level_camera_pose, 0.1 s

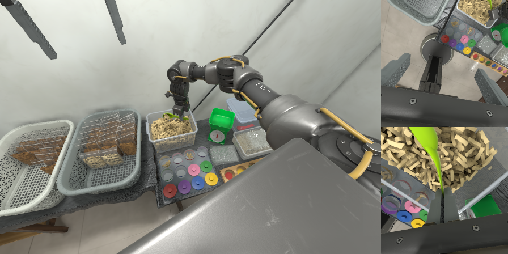R -50 619 550, 0 100 -2, 35 2 94, 2. L -190 112 285, 0 100 0, 87 0 50, 110. Base. Head -30 52. Camera 839, 0 79 62, 100 0 0
R487655388500600498535502594002 L453528321500600500587500550110 B500500500 E500500

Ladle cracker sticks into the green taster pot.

R486650388500600497535503594000
